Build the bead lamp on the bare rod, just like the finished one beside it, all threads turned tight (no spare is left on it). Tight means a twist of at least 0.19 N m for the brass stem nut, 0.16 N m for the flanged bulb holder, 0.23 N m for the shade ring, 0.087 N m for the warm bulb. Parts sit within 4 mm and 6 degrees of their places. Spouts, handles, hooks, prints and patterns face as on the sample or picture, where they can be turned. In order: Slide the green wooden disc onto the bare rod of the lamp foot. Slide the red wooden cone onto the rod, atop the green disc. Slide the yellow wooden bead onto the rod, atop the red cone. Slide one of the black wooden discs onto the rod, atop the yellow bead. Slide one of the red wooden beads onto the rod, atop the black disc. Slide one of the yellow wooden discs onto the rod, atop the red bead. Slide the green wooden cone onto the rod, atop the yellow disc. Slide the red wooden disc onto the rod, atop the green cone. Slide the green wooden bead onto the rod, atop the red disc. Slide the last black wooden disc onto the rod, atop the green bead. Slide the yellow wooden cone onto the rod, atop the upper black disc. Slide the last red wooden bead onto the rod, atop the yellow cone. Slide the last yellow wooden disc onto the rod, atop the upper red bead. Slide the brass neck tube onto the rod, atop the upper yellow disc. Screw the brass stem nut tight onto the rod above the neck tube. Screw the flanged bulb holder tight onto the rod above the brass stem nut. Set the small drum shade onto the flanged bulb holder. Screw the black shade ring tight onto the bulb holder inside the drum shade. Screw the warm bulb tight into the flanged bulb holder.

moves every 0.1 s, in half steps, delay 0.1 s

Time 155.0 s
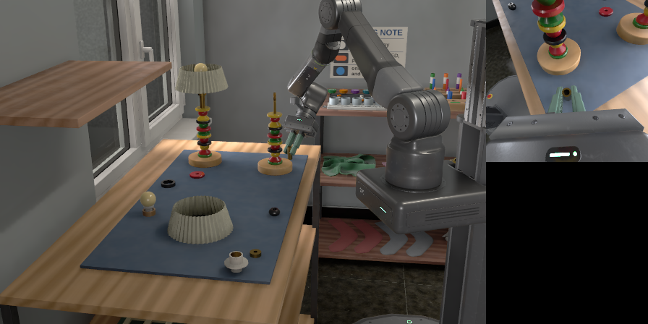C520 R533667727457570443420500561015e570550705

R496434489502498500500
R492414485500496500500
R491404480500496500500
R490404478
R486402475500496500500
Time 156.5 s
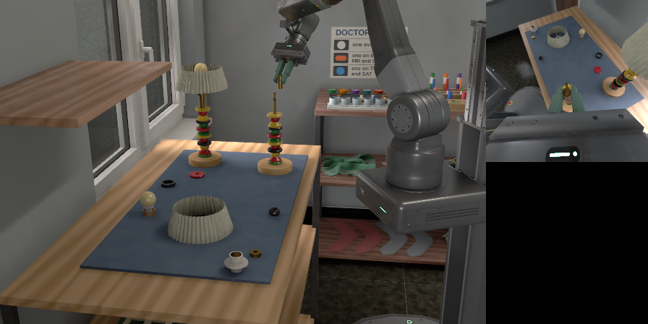C520 R524602709461571441417500555015e579514668

R501496496
hold
hold
hold
R491500482
R481502468
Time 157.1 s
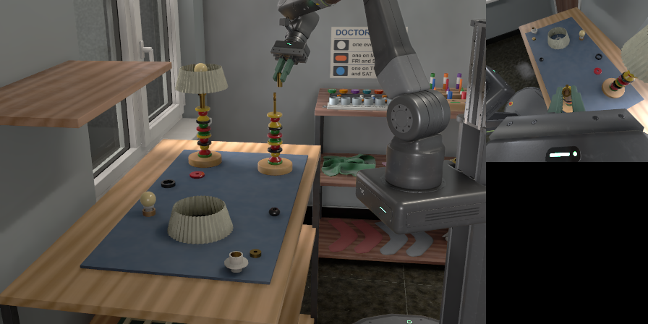C520 R523602707461570441417500555015e579514667

R479504466
R484506475
R492510485
R497512493
R500512498
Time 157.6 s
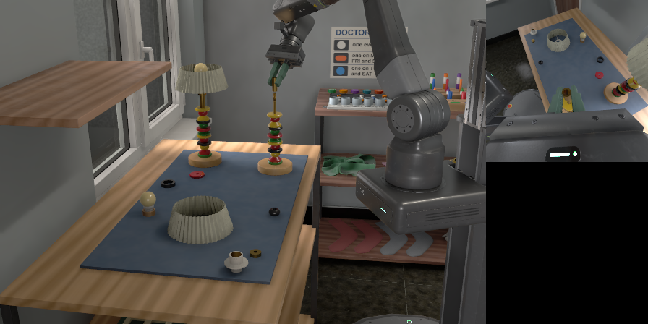C520 R519605702461570441417500555015e577513665

R502516498
R502532498
R500548498
R500556498
R500556498
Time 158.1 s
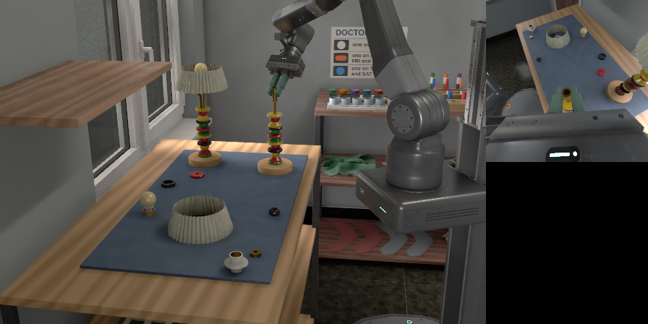C520 R519615702461570441416500555015e574516669

R500542498
R500524498500500498513
hold
hold
hold
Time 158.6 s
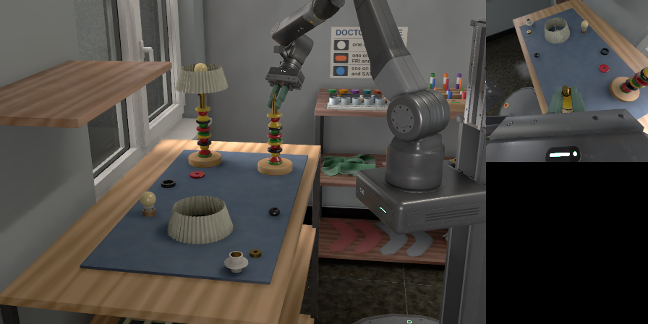C520 R519622702461571441416501555015e572519672

hold
hold
hold
R500500498
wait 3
R512492514
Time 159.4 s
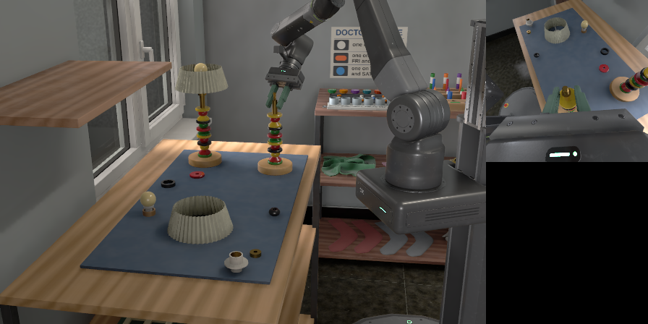C520 R519622702461571441416501555028e572519672

R521486530502498500518
R523476532504494499500
R518466525507488495500
R507446507511480494500
R496432489515472492500
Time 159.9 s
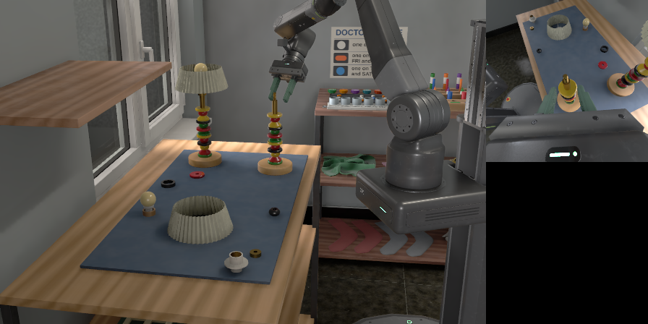C520 R523613709469575441412500547046e574518671

R491438470515466494500
R490456454513466494500
R488474441513466496500
R488486429512464498500
R489498421511464498500
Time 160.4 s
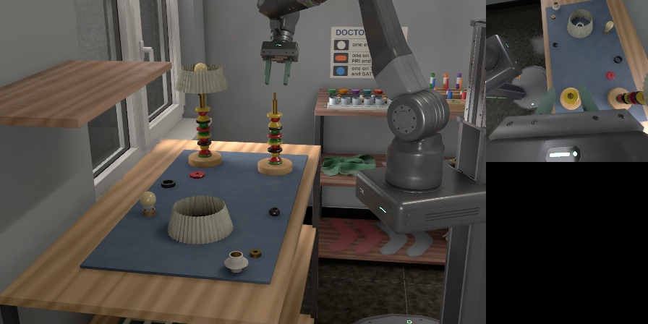C520 R521603698489583445402500519046e572512658

R490508417510466500500
R489518411510466500500
R489526407510464500500
R490532405510464502500
R490534405510466502500
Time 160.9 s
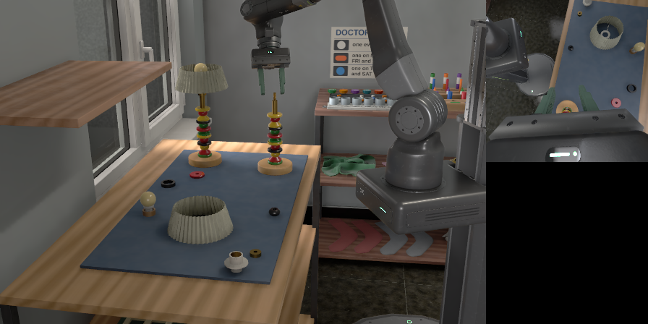C520 R517609671509589455402500482046e571508644

R490538405510466504500
R490542405508466503500
R490544405508468503500
R490544405507468505500
R491546407509468506500
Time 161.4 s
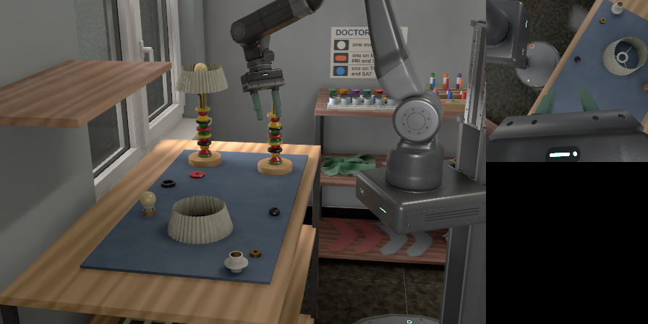C520 R514619648518592465411500454046e567508632

R491548409509468506500
R489548409507468507500
R489548409507470507500
R491548409507470507500
R491550409507468509500
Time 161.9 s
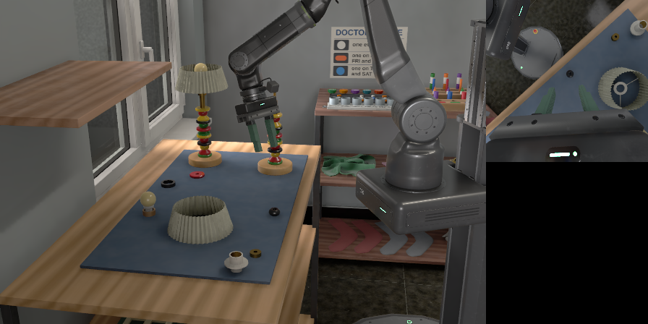C520 R511633622521595479429501429046e560510619

R489550411507468509500
R489550411505468509500
R489552411504468511500
R489550409504468513500
R489550411504466513500
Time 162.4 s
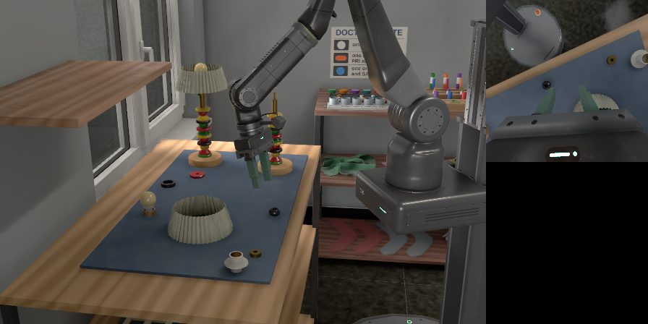C520 R507648597517598492455500411046e552517602

R489550411504466513500
R488548413504466515500
R488544417502468514500
R488538425502470514500
R491532436500474514500
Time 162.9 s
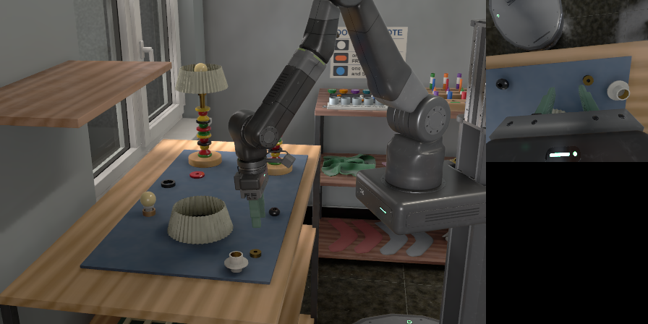C520 R504661573506600499485500401046e549525583

R494522454498482510500
R496512475499490506500
R498504489
hold
R502500502500500500500
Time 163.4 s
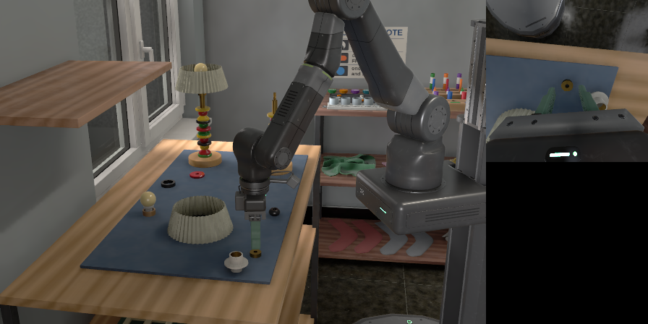C520 R502666564500600500498500400046e548528578

hold
R502498502
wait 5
R501498504
hold
hold
hold
